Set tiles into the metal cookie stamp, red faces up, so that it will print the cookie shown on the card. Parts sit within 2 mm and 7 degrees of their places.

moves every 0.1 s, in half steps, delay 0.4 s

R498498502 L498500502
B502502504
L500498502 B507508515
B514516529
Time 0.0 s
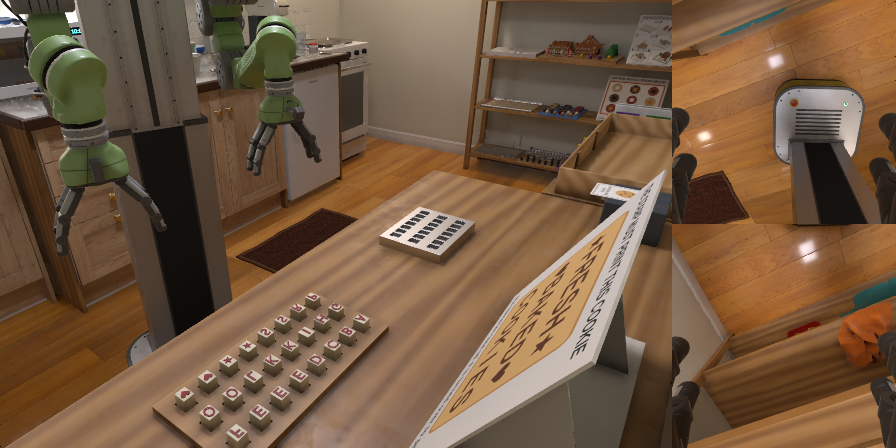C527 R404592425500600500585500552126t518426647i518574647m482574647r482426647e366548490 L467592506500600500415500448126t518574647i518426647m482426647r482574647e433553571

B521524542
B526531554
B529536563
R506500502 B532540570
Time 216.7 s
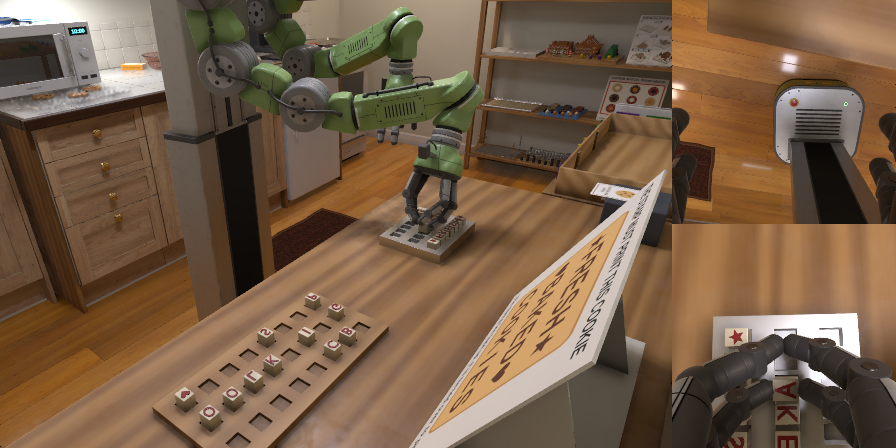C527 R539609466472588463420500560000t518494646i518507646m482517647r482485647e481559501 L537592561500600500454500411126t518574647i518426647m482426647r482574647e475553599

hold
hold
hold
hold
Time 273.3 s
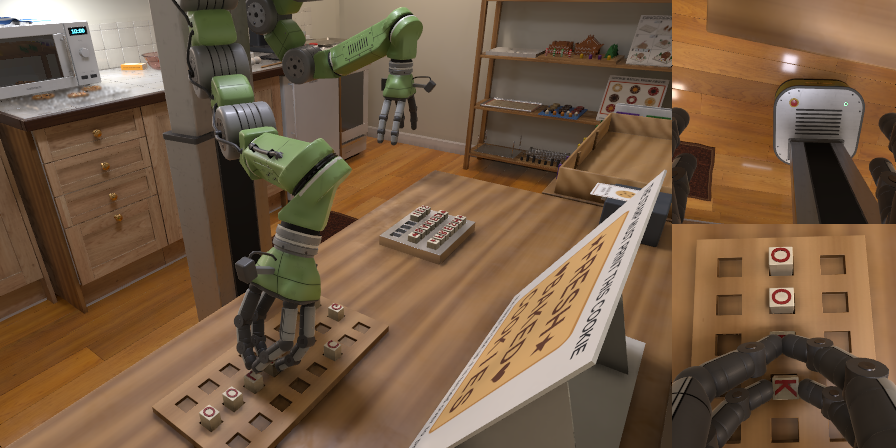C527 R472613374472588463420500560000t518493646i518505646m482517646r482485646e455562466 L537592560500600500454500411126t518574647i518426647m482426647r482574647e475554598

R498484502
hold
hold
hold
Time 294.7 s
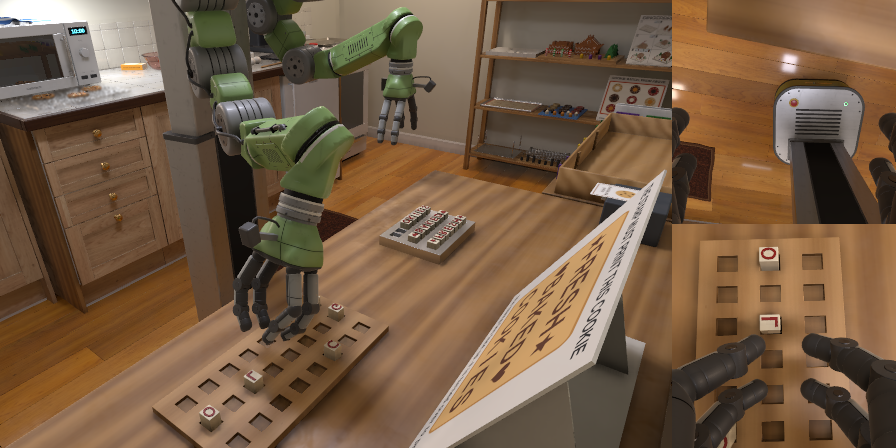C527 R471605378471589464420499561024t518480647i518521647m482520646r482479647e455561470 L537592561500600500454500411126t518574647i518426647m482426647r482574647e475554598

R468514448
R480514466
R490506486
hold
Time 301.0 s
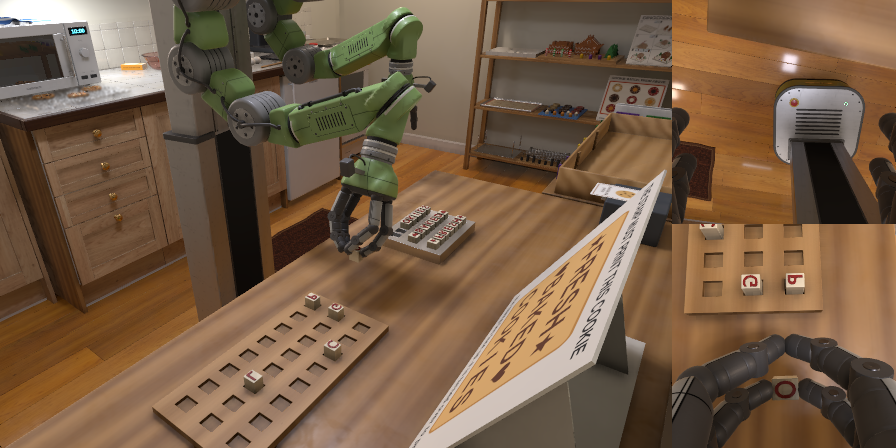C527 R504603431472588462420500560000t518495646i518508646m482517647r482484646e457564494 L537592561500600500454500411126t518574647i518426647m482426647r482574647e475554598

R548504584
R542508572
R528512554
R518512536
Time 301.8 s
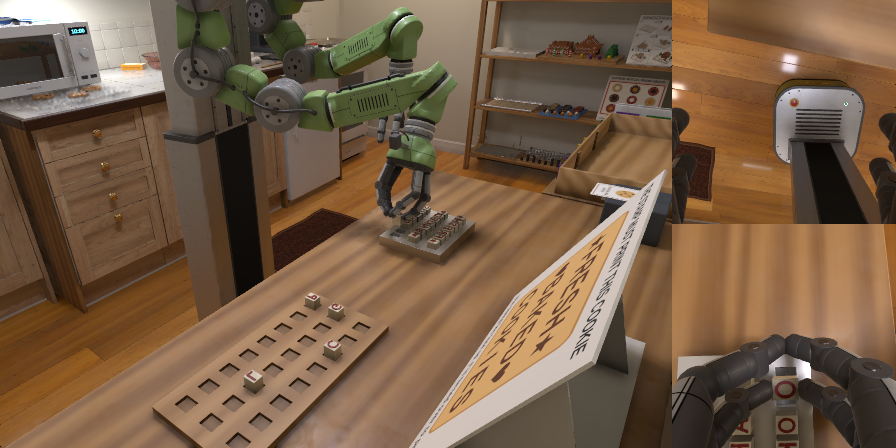C527 R526604467471588462420500560000t518495646i518508646m482517647r482484646e468559502 L537592561500600500454500411126t518574647i518426647m482426647r482574647e475554598

hold
hold
R498498498
hold
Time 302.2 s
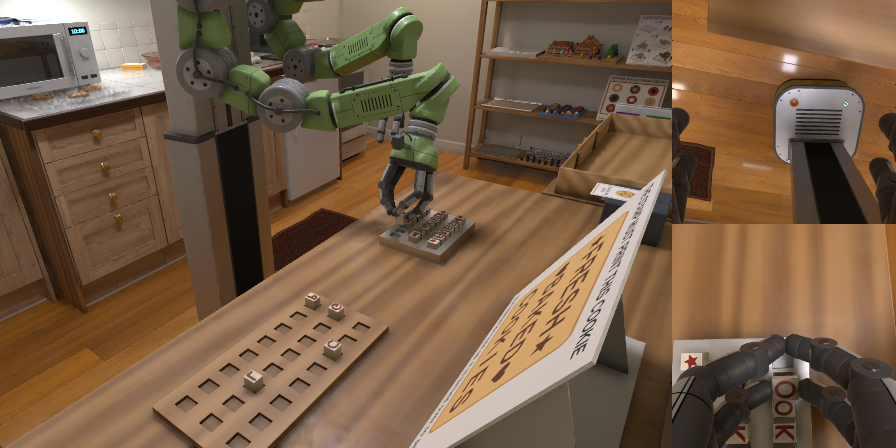C527 R527605469471588463420500560000t518495646i518508646m482517647r482484646e469560503 L537592561500600500454500411126t518574647i518426647m482426647r482574647e475554598

Ri500497498
hold
hold
R498506500t500502499
R498512500
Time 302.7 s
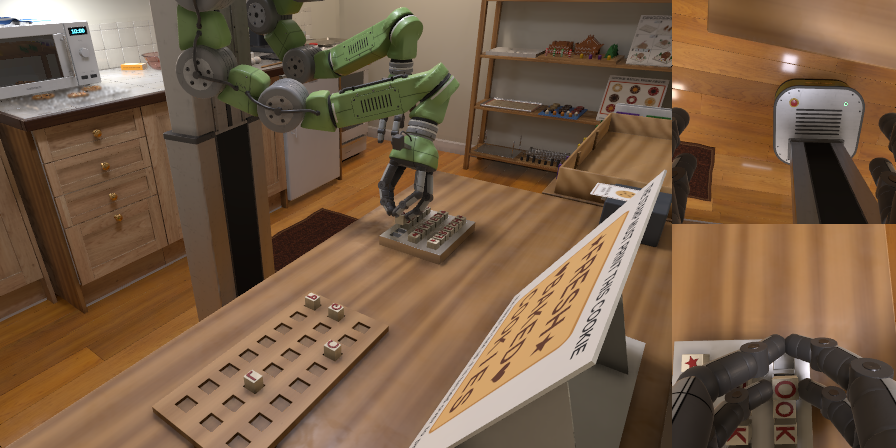C527 R527605469471588463420500560000t518495646i518508646m482517647r482484646e469560503 L537592561500600500454500411126t518574647i518426647m482426647r482574647e475554598

R500514500
R500516500
R498516500
R498514500
R498512500
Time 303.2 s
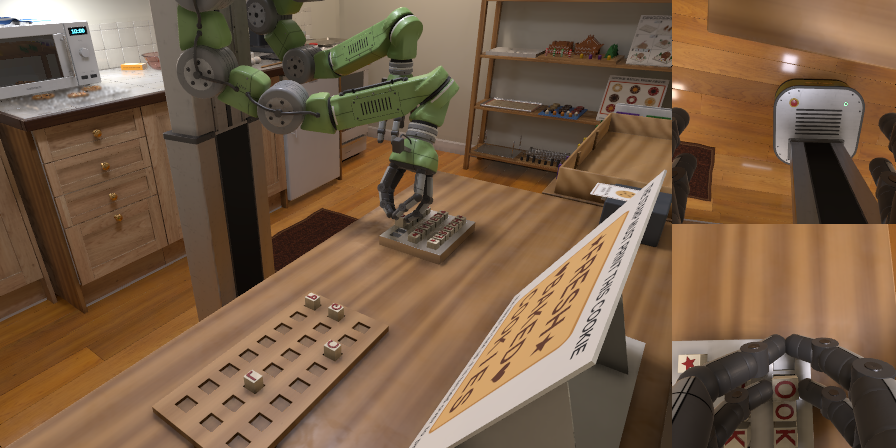C527 R527607469471588463420500560000t518495646i518508646m482517647r482484646e469561503 L537592561500600500454500411126t518574647i518426647m482426647r482574647e475554598

R498510502
R498506502
hold
hold
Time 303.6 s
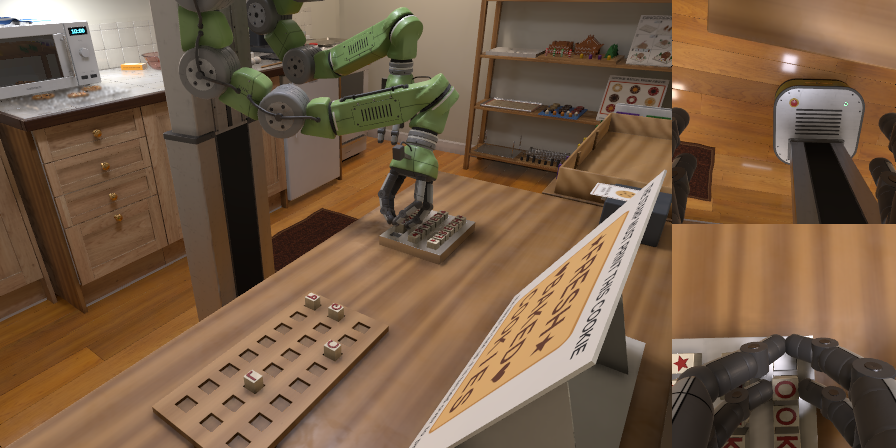C527 R528611468471588463420500560000t518495646i518508646m482517647r482484646e470563503 L537592561500600500454500411126t518574647i518426647m482426647r482574647e475554598

hold
hold
Rt500498500i500500499m500497499r500503499
Rt500491501i500507501m500500499r500499500
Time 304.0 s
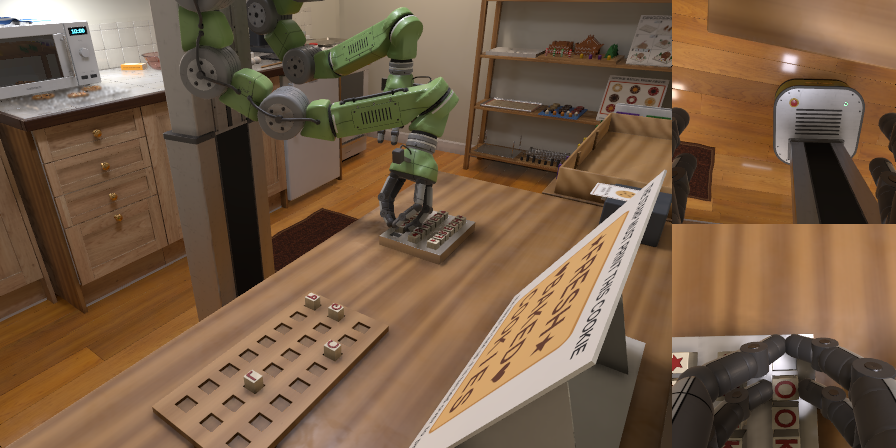C527 R528612469471588463420500560000t518495646i518508646m482517647r482484646e469564503 L537592561500600500454500411126t518574647i518426647m482426647r482574647e475554598

Rt500486500i500512501m500503500r500496500
Rt500487500r500496500
Rt500493500m500503500r500496500
Rm500501500r500498500
hold
Rr500498501
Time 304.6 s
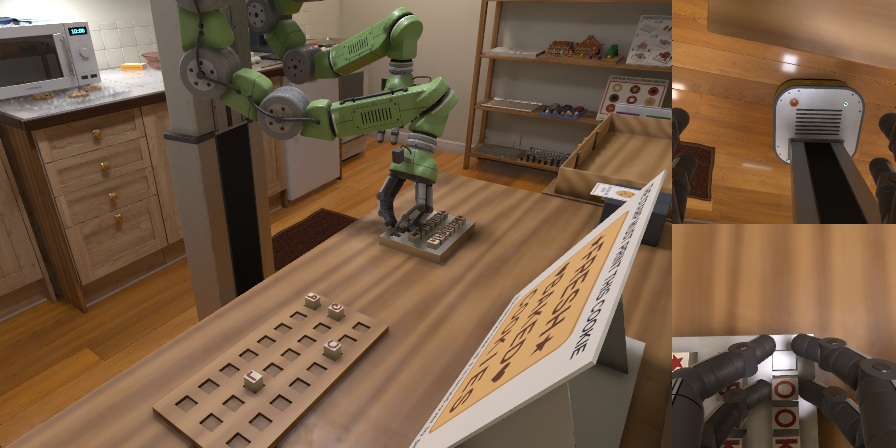C527 R528612469471588463420500560015t518484647i518515646m482518646r482482646e469564503 L537592561500600500454500411126t518574647i518426647m482426647r482574647e475554598

hold
hold
R498490500r500497501
R498478498
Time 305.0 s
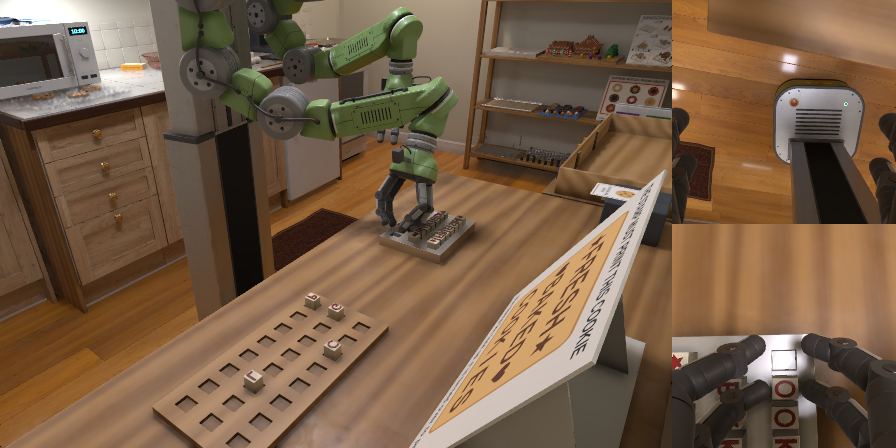C527 R528612469472588463420500560024t518480647i518520647m482520646r482481646e469564503 L537592561500600500454500411126t518574647i518426647m482426647r482574647e475554598

R494472494t500499500r500499500
R492472484
R484476466r500501499
R476482444
R468490420
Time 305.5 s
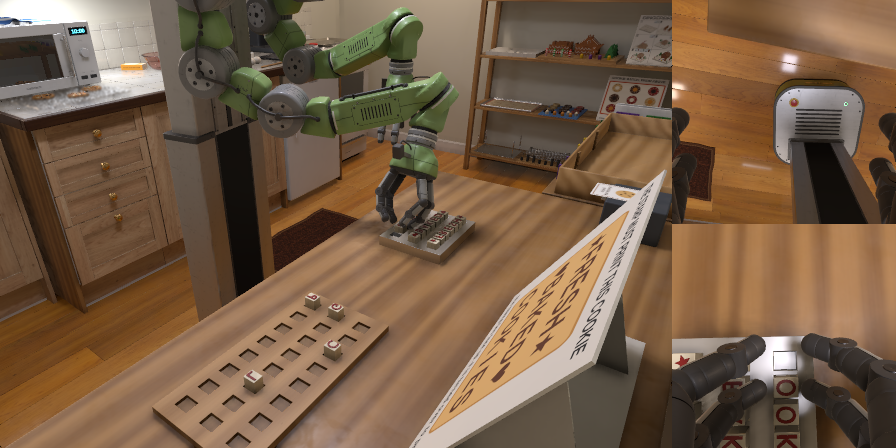C527 R527609468472588463420500560024t518480647i518520647m482520646r482479647e469562503 L537592561500600500454500411126t518574647i518426647m482426647r482574647e475554598

R462496404
R458500400
R458500398
R458498398
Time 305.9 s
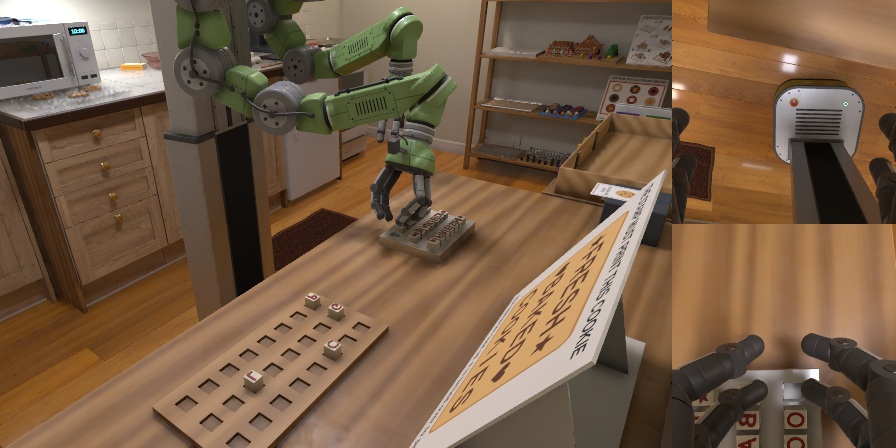C527 R524604459472588463420500560025t518479647i518520647m482520646r482480646e468561500 L537592561500600500454500411126t518574647i518426647m482426647r482574647e475554598

R458498398
R460498400
R460498400
R460498398
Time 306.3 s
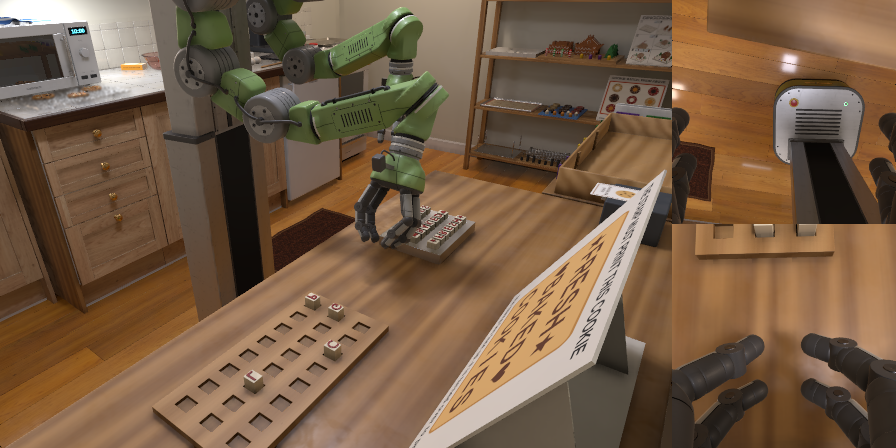C527 R515605437471589463420499560025t518479647i518520647m482520646r482480646e465563494 L537592561500600500454500411126t518574647i518426647m482426647r482574647e475554598

R460498398
R460498398
R460498402
R462504410
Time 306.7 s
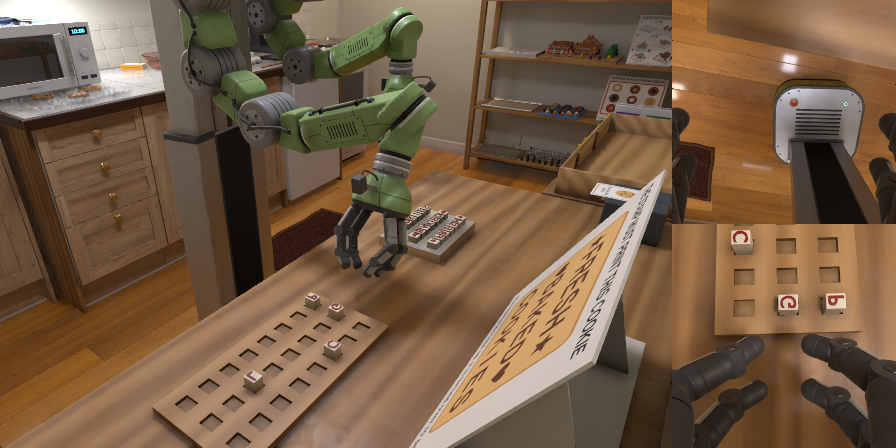C527 R506605415471589463420499560025t518479647i518520647m482520646r482480646e464563486 L537592561500600500454500411126t518574647i518426647m482426647r482574647e475554598

R468512422
R478516442m500501500
R486514462
R492508482
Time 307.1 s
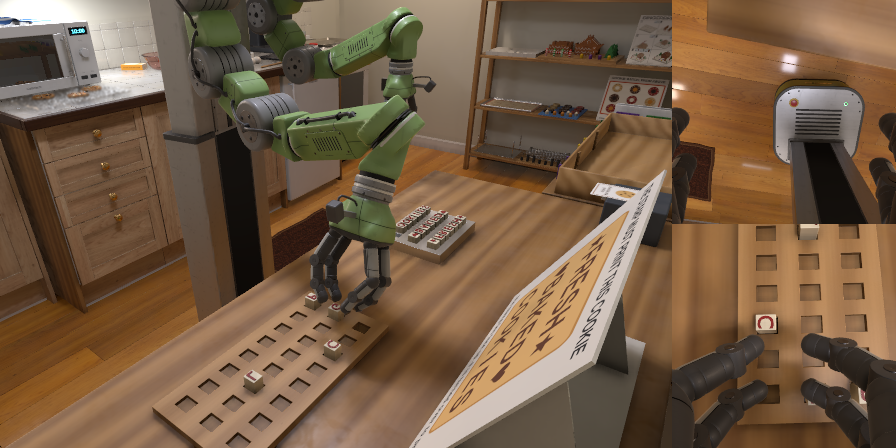C527 R497605393471588463420499561025t518479647i518520647m482520646r482480646e465561474 L537592561500600500454500411126t518574647i518426647m482426647r482574647e475554598

hold
hold
hold
hold
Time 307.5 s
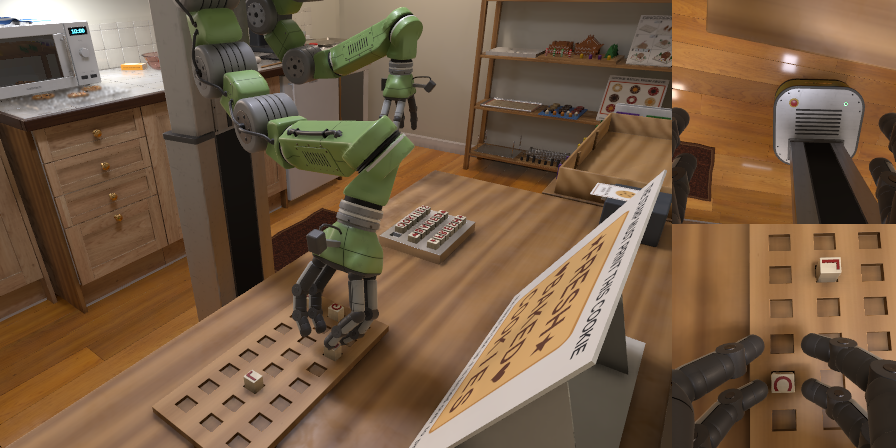C527 R492608381471588463420499561025t518479647i518520647m482521646r482480646e465559466 L537592560500600500454500411126t518574647i518426647m482426647r482574647e475554598

hold
R500498504
hold
hold
hold
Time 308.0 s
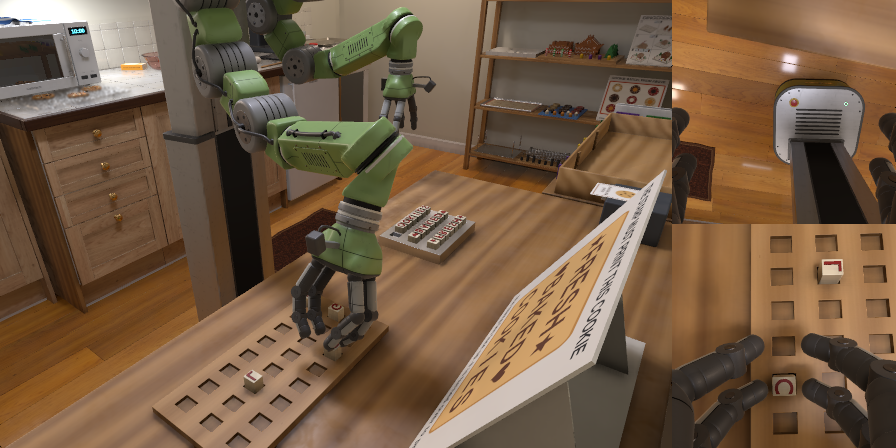C527 R492609381471588463420500560025t518479647i518520647m482521646r482480646e465559466 L537592561500600500454500411126t518574647i518426647m482426647r482574647e475554598

R500506502
R500516502
R498518502
R498516502t500503500i500497500m500498500r500502500
R500512502t500505500i500495500m500495500r500504500
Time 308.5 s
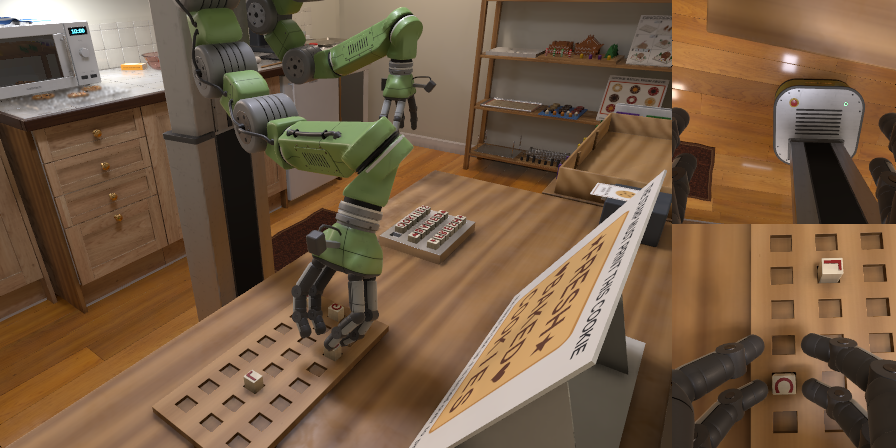C527 R493608381471588463420500560025t518479647i518520647m482521646r482480646e465559467 L537592561500600500454500411126t518574647i518426647m482426647r482574647e475554598

R500506502t500505500i500495500
Rt500505500i500495500m500495500r500504500e498478502
Rt500505500i500495500m500495500r500504500e500482500
Rt500505500i500495500m500500499r500499500
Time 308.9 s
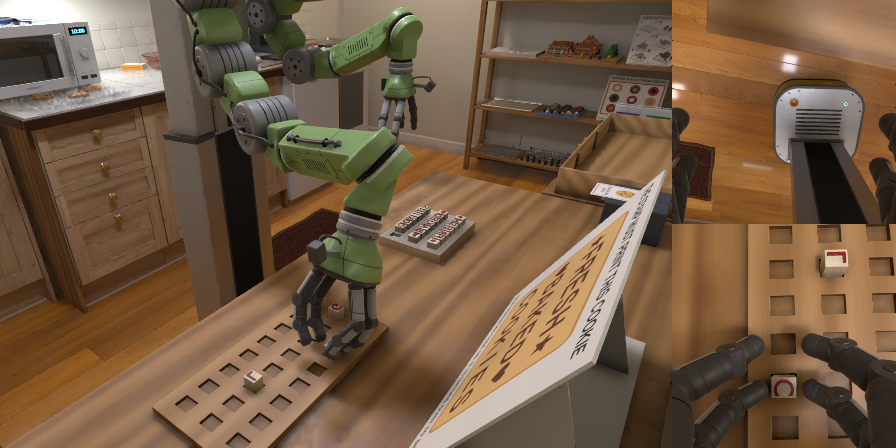C527 R493612381471588463420500560024t518480647i518520647m482521646r482480646e465560467 L537592560500600500454500411126t518574647i518426647m482426647r482574647e475554598

Rt500505500i500495500m500501500r500499500
Rt500505500i500495500
Rt500505500i500495500
Rt500505500i500495500
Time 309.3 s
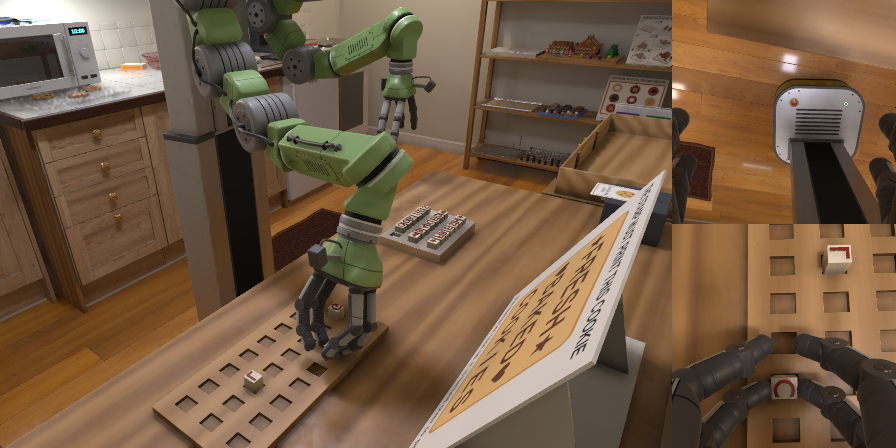C527 R493613381471588463420500560011t518486647i518514647m482517647r482483647e465558467 L537592561500600500454500411126t518574647i518426647m482426647r482574647e475554598

Rt500503499i500495498m500494498r500506498
Rt500502500i500497500m500497500r500503500
Ri500497499r500502500
R498494502t500505498i500494497m500495498r500505498
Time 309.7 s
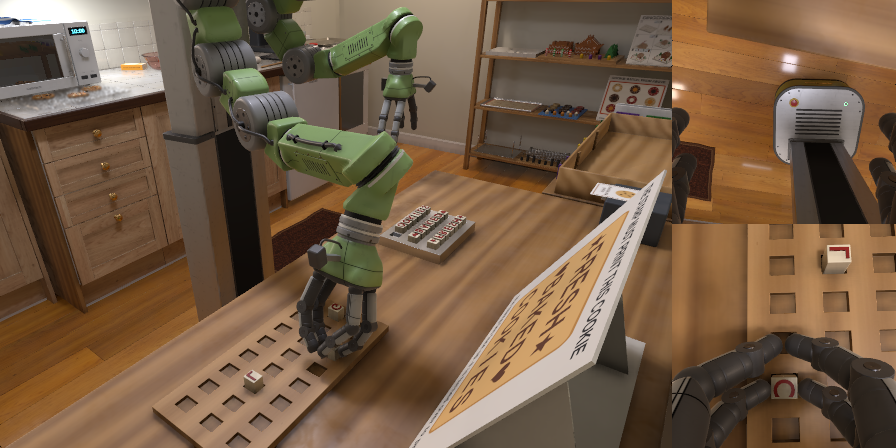C527 R493613381471588463420500560000t518492647i518508647m482518647r482482647e465558467 L537592561500600500454500411126t518574647i518426647m482426647r482574647e475554598

R498490502i500493497r500505498
R498482502t500506498i500493497m500494498r500506498
R498476502t500505498
R500474502
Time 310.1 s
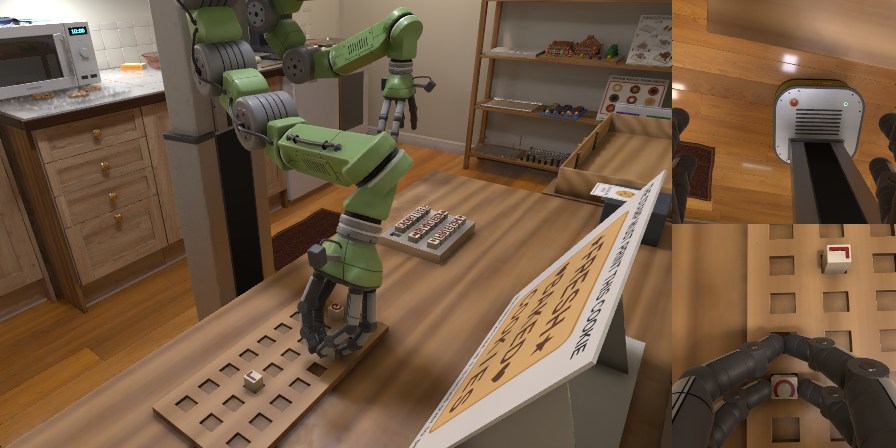C527 R493613381471588463420500560000t518494647i518507648m482517647r482483647e465558467 L537592561500600500454500411126t518574647i518426647m482426647r482574647e475554598

R500476502
R500484502t500504498
hold
hold
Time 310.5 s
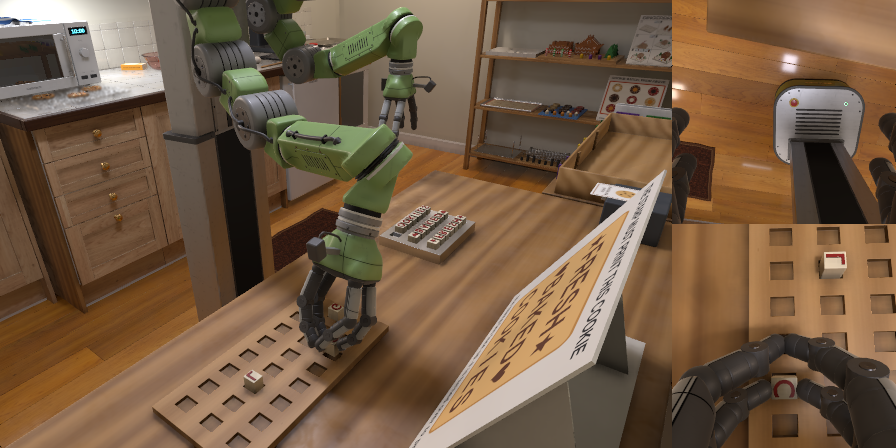C527 R493610381472588463420500560000t518495647i518507647m482516647r482483646e465557467 L537592561500600500454500411126t518574647i518426647m482426647r482574647e475554598

R500490506t500504498i500494497
R502482514t500503498
R510480534
R518482554
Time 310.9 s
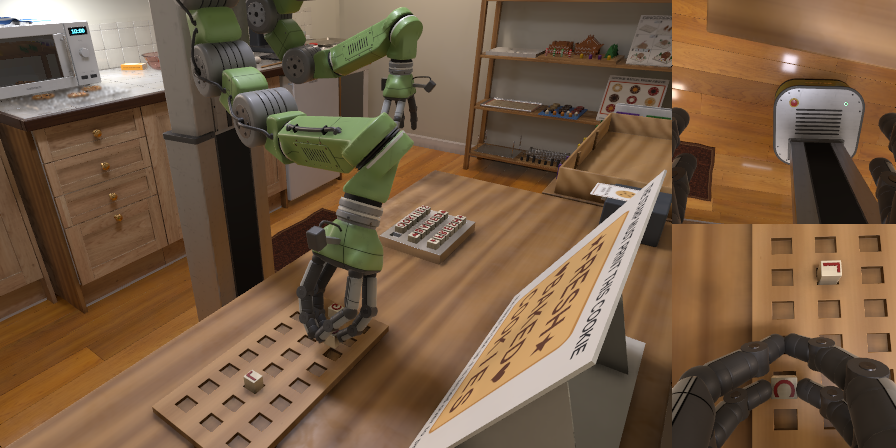C527 R493607381472588463420500560000t518495647i518507647m482516647r482483646e465556467 L537592561500600500454500411126t518574647i518426647m482426647r482574647e475554598

R526486576i500495498
R532492592
R534496600
R536498600t500503498
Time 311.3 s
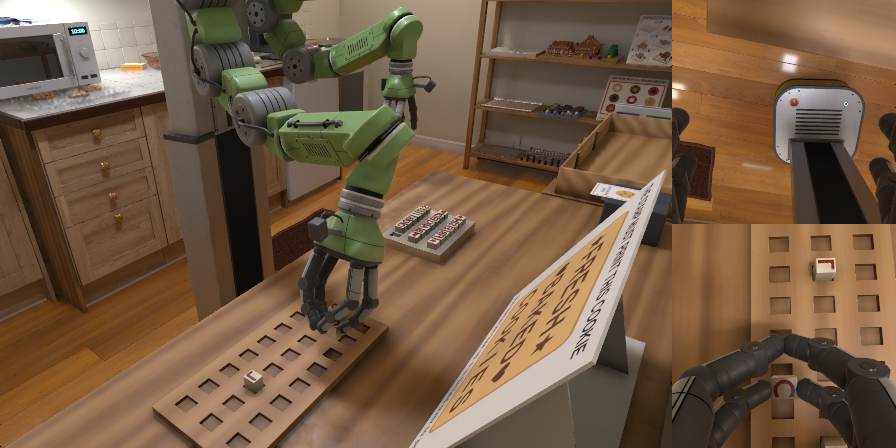C527 R494605384472588462420500560000t518494647i518506647m482516647r482483646e465557469 L537592560500600500454500411126t518574647i518426647m482426647r482574647e475554598

R536500600
R534500600
R534500600
R536500600i500496498
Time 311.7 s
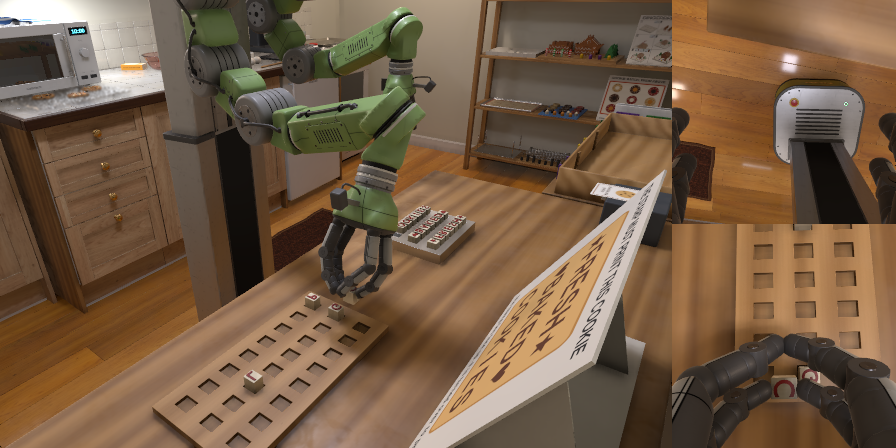C527 R501603403472588462420500560000t518494647i518506647m482516647r482483646e463559480 L537592561500600500454500411126t518574647i518426647m482426647r482574647e475554598

R536500602
R536500602
R534500600
R534500598
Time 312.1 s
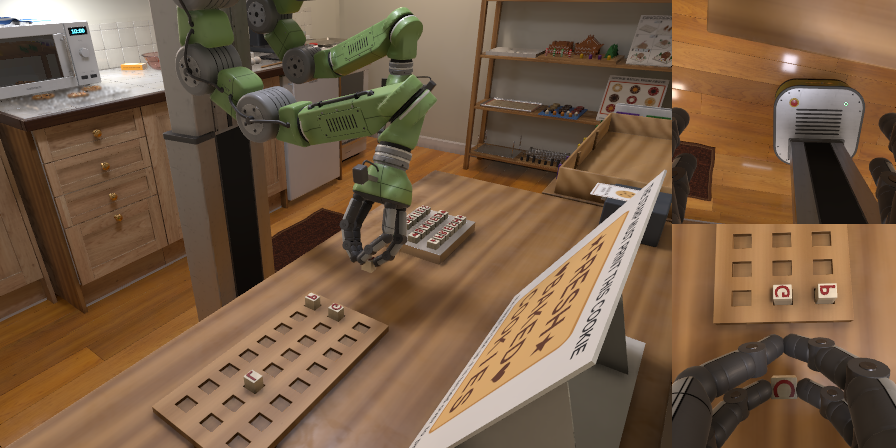C527 R509603424472588462420500560000t518494646i518506647m482516647r482483646e463561489 L537592561500600500454500411126t518574647i518426647m482426647r482574647e475554598

R530504590t500502498
R526510578
R520512558t500502499
R512510538t500503499
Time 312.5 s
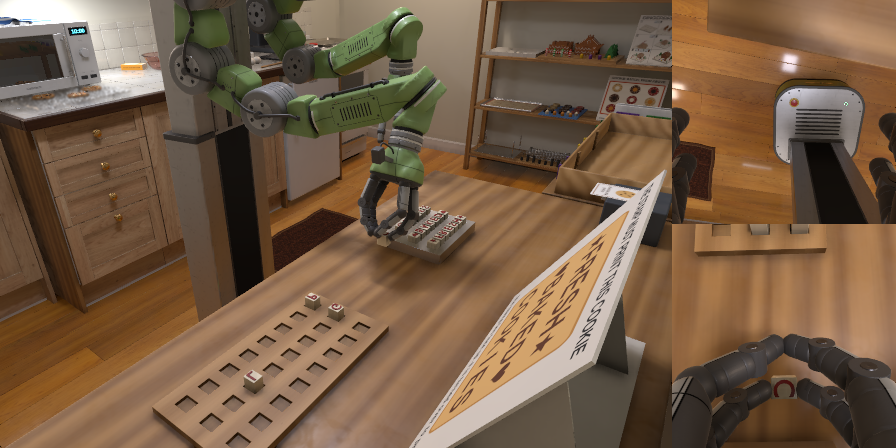C527 R517603446472588462420500560000t518494646i518506646m482516647r482483646e463560497 L537592561500600500454500411126t518574647i518426647m482426647r482574647e475554598

R506506518
R500502506
hold
hold
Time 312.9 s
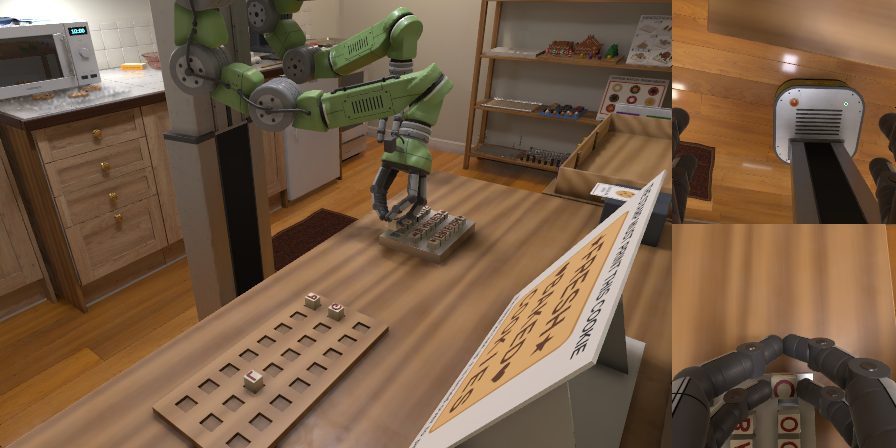C527 R523605462471588462420500560000t518493645i518506646m482516647r482483646e466559501 L537592561500600500454500411126t518574647i518426647m482426647r482574647e475554598

hold
hold
R498500500
R496500498
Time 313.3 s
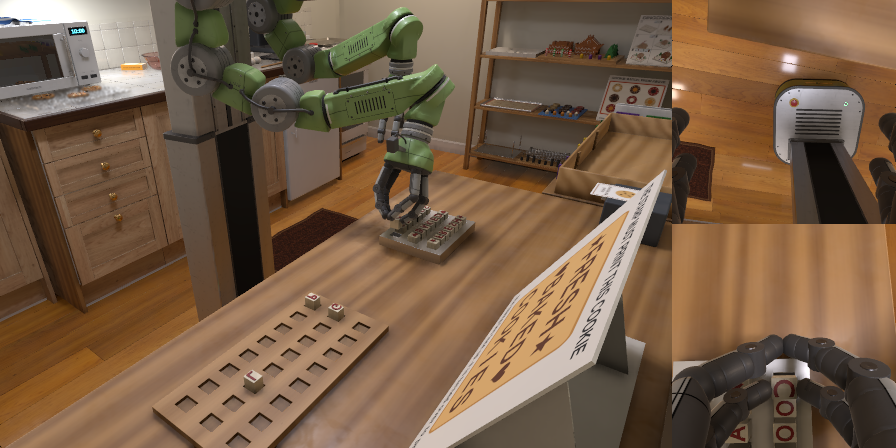C527 R524605465471588462420500560000t518493646i518506646m482516647r482483646e467559502 L537592561500600500454500411126t518574647i518426647m482426647r482574647e475554598

hold
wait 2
R500504502
R500510502t500502499
R500512500
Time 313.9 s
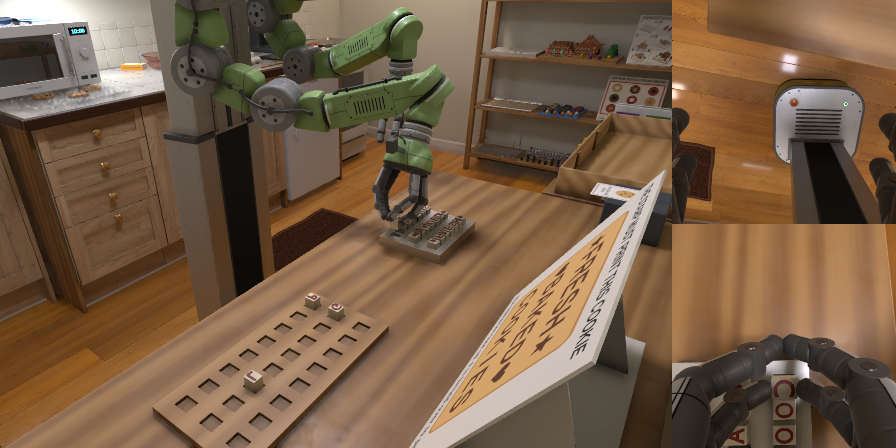C527 R524605464471588463420500560000t518493646i518506646m482516647r482483646e466559502 L537592561500600500454500411126t518574647i518426647m482426647r482574647e475554598

R500514500i500497498
R498516502i500497499
R498514502
R498510500i500497499
R498508500
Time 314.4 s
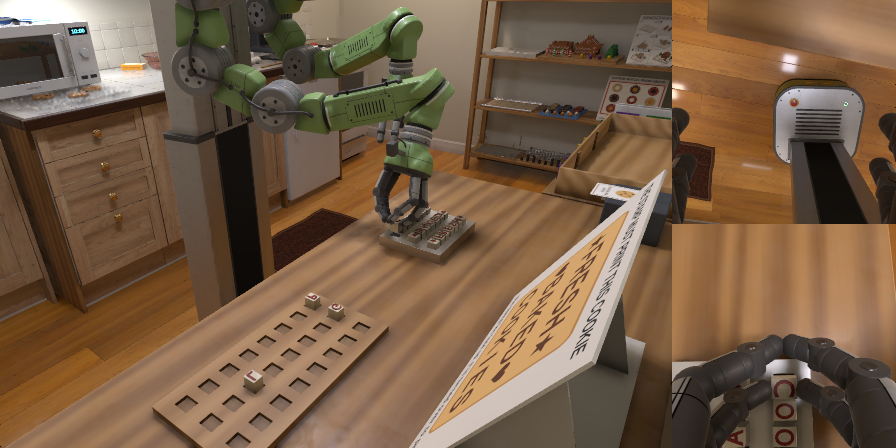C527 R524607465471588463420500560000t518493646i518506646m482516647r482483646e467560502 L537592561500600500454500411126t518574647i518426647m482426647r482574647e475554598

R498506500
hold
hold
Rt500503499
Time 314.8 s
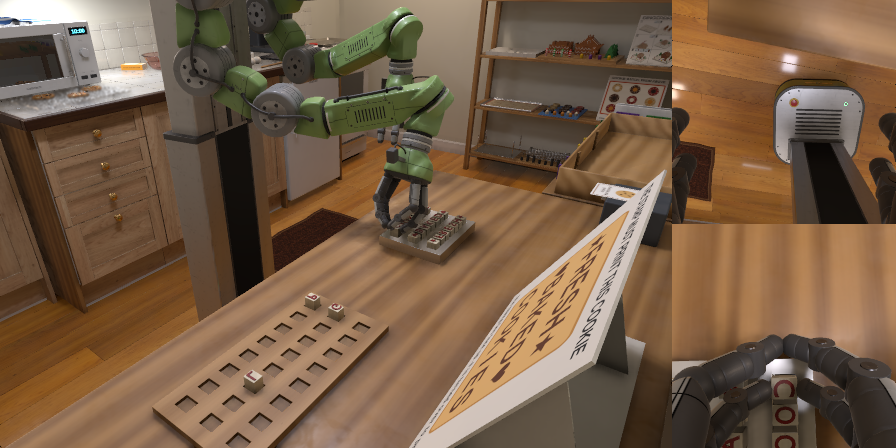C527 R524611465471588463420500560000t518493646i518506646m482516647r482483646e467562502 L537592561500600500454500411126t518574647i518426647m482426647r482574647e475554598

hold
hold
hold
Rt500498500i500501500m500496499r500504499
Rt500490500i500510500m500500499r500500499
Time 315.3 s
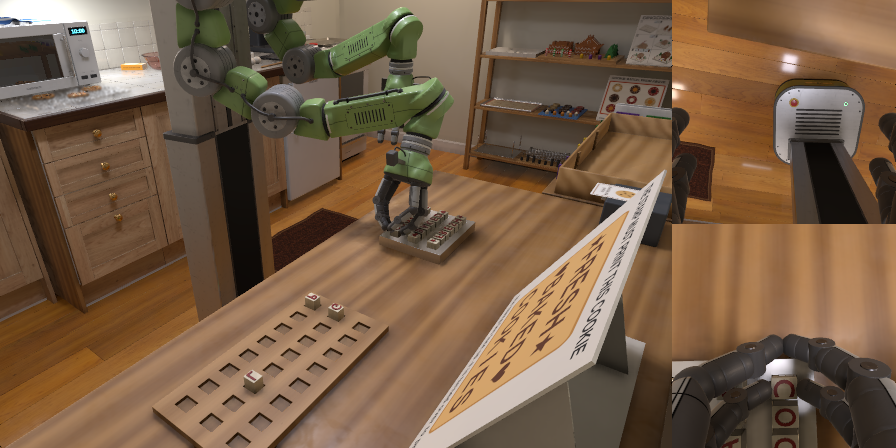C527 R524611465471588463420500560000t518493646i518506646m482516647r482483646e466562502 L537592561500600500454500411126t518574647i518426647m482426647r482574647e475554598

Rt500485501i500516501m500504500r500497500
Rt500487501r500497500
Rm500504500r500497500
Rt500498500i500503500m500502500
Rr500499500
Rt500501500i500499500
hold
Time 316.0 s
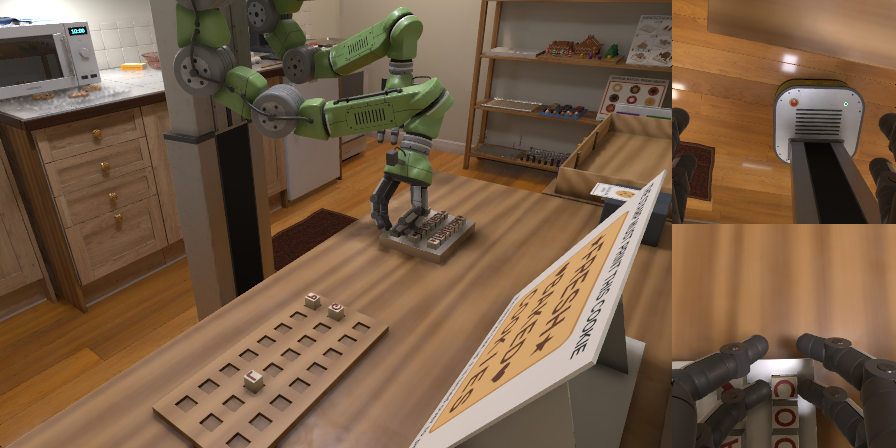C527 R524612465471588463420500560023t518480647i518519647m482519647r482481646e466562502 L537592561500600500454500411126t518574647i518426647m482426647r482574647e475554598

Rt500501500i500499500
R498496500
R498484500
R498470500
R496456498
R490446490t500498500i500502499m500502500r500497500
R480444476t500493500i500507499m500508500r500492500
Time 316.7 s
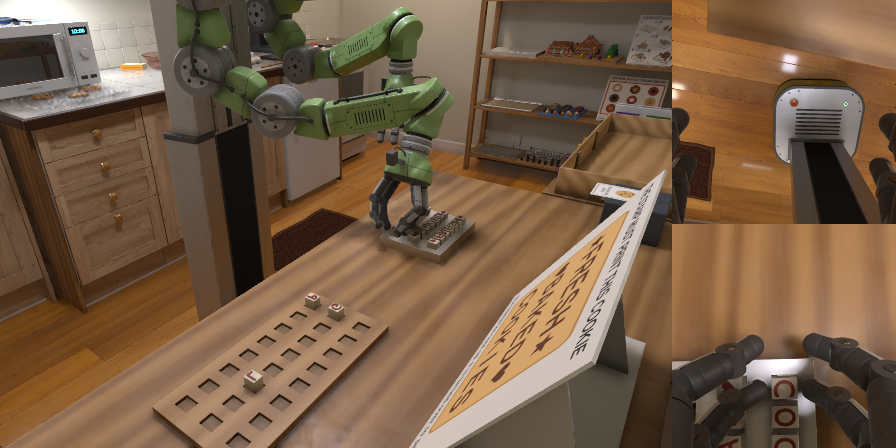C527 R524611465471588463420500560026t518479647i518521647m482520647r482480646e466562502 L537592561500600500454500411126t518574647i518426647m482426647r482574647e475554598

R470444460t500488500i500512500m500512500r500488500
R458450444
R448460432
R444476426
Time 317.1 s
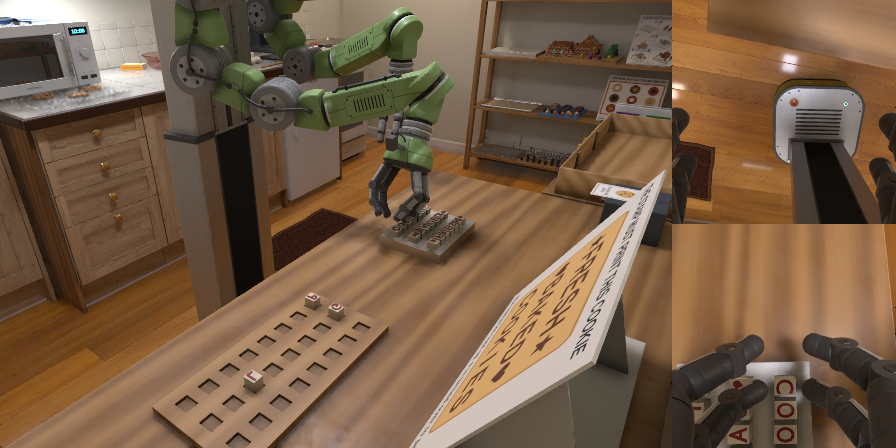C527 R524603464472588463420500560026t518479647i518521647m482521647r482479646e466558501 L537592561500600500454500411126t518574647i518426647m482426647r482574647e475554598

R444490426
R444498426
R444500426
R444500428
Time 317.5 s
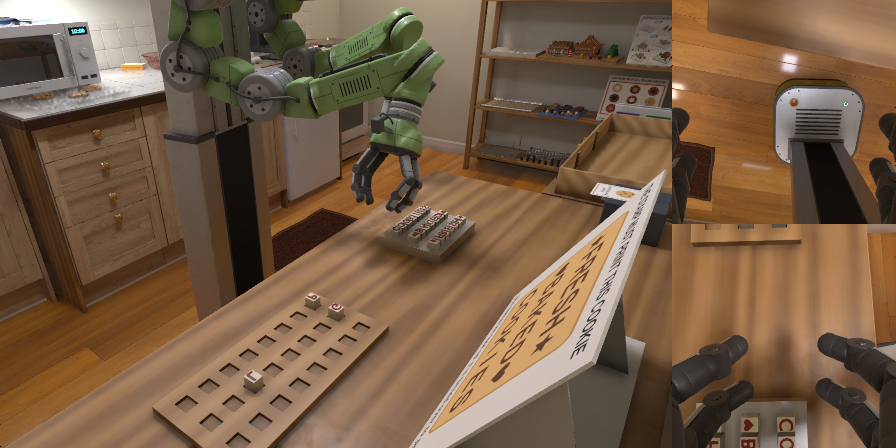C527 R515592452472589463420500560049t518467647i518532647m482532647r482468646e461553499 L537592561500600500454500411126t518574647i518426647m482426647r482574647e475554598

R444500428
R444498426
R444498426
R444498426
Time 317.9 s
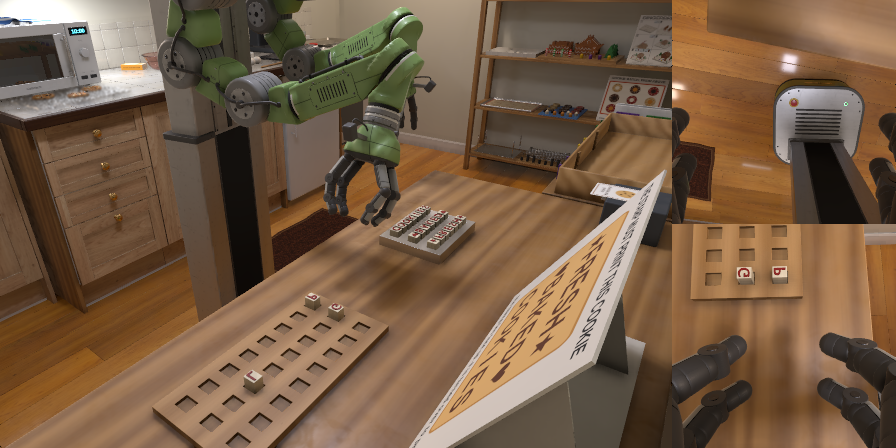C527 R503591436472589463420500560050t518467647i518533647m482533647r482467646e456555496 L537592561500600500454500411126t518574647i518426647m482426647r482574647e475554598

R446498428
R450498434
R456498444
R466498458
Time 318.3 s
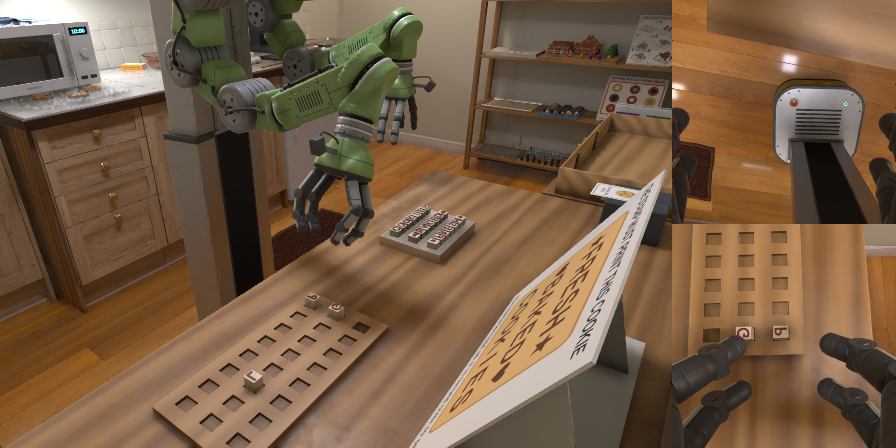C527 R491591420472589463420499560050t518467647i518533647m482533647r482467646e453557492 L537592561500600500454500411126t518574647i518426647m482426647r482574647e475554598

R476498472
R488498488
hold
hold
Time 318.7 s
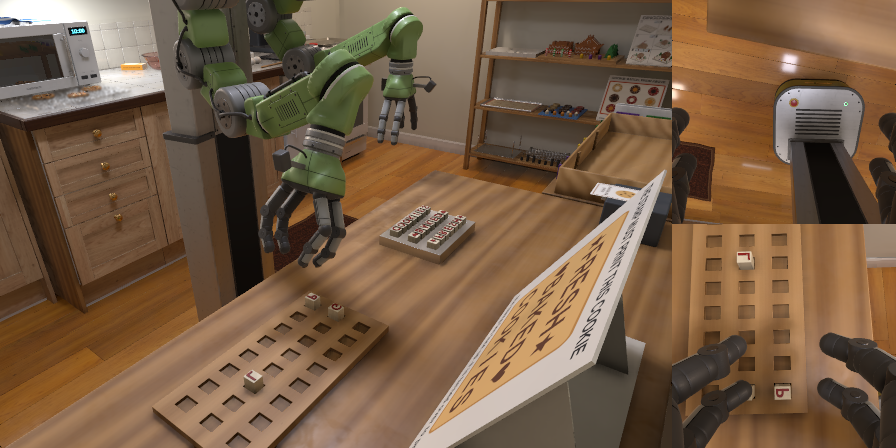C527 R480591405472589463420499560050t518467647i518533647m482533647r482467646e452558486 L537592561500600500454500411126t518574647i518426647m482426647r482574647e475554598

R500498502
hold
hold
hold
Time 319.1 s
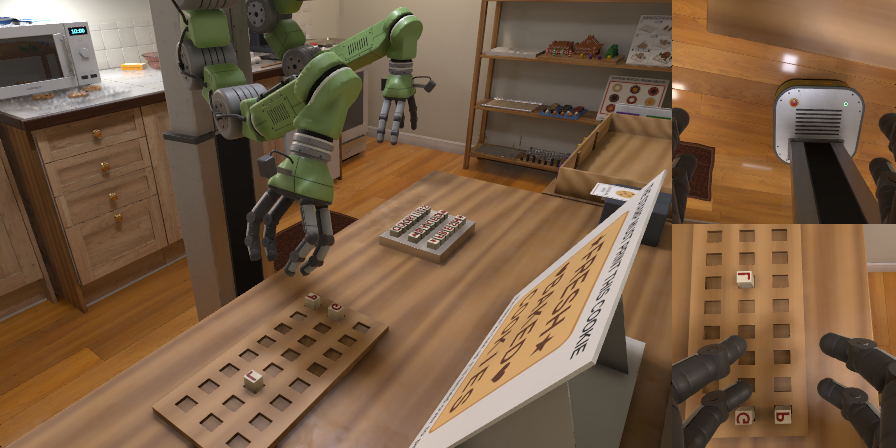C527 R477591401472588463420500560050t518467647i518533647m482533647r482467646e451558484 L537592561500600500454500411126t518574647i518426647m482426647r482574647e475554598

R498498502
hold
hold
hold
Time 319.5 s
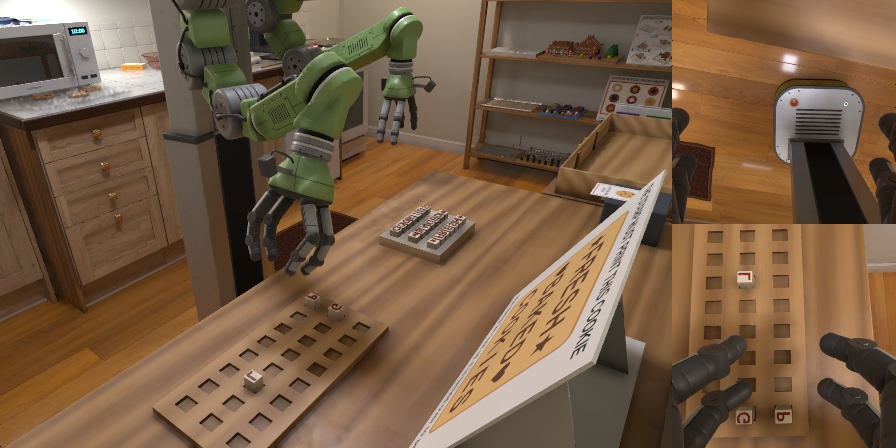C527 R477591401471588463420500560050t518467647i518533647m482533647r482467646e451558484 L537592561500600500454500411126t518574647i518426647m482426647r482574647e475554598

hold
hold
hold
hold
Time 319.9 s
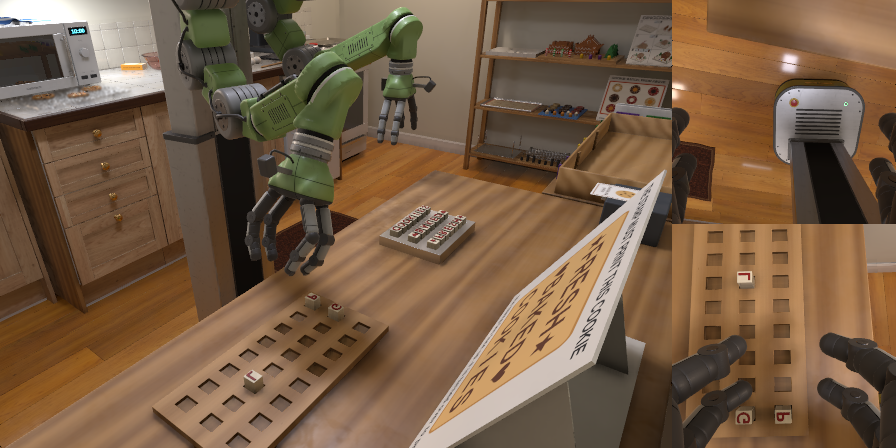C527 R477591401471588463420500560050t518467647i518533647m482533647r482467646e451558484 L537592561500600500454500411126t518574647i518426647m482426647r482574647e475554598

done
